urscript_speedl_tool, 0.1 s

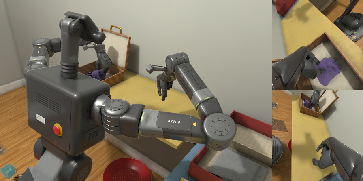R 135 570 899, 2 100 -8, -21 8 97, 17, tips 15 24 124, 15 70 125, 7 43 74, -10 40 66, -21 39 59. L -196 674 1299, -26 94 22, -72 -34 60, 9, tips 14 -22 125, 17 -46 124, 6 -45 63, -10 -43 56, -22 -42 51. Base. Camera 733, 2 52 85, 100 -3 0

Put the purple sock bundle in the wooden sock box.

speedl(in_tool([0.000, 0.000, 0.000, 0.00, 0.00, 0.00]), a=5) # right
rq_move(209) # right
set_thumb([0.000, 0.000, 0.000]) # right
set_index([0.000, 0.000, 0.000]) # right
set_middle([0.000, 0.000, 0.000]) # right
set_ring([0.000, 0.000, 0.000]) # right
set_little([0.000, 0.000, 0.000]) # right
speedl(in_tool([-0.005, -0.051, 0.036, 0.27, -0.01, -0.03]), a=5) # left
rq_move(255) # left
set_thumb([0.000, 0.000, 0.000]) # left
set_index([0.000, 0.000, 0.000]) # left
set_middle([0.000, 0.000, 0.000]) # left
set_ring([0.000, 0.000, 0.000]) # left
set_little([0.000, 0.000, 0.000]) # left
set_base([0.000, 0.000, 0.00])
